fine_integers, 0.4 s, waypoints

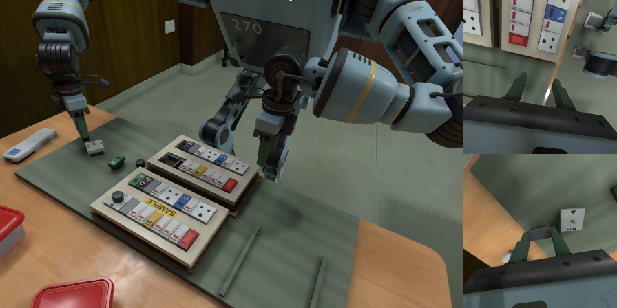R 493 -380 63, 0 0 -100, 39 92 0, 42. L 388 153 144, 0 0 -100, -100 0 0, 52. Base. Camera 869 272 519, -72 -31 -62, -47 88 9
49255,-37971,6271,6230,30773,8,4177,38830,15293,14431,22163,-22227,-49,5177,0,0,0

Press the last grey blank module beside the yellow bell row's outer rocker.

48297,-30626,11189,9976,29808,94,3077,38836,15321,14423,22162,-22227,-46,5177,-2,0,0
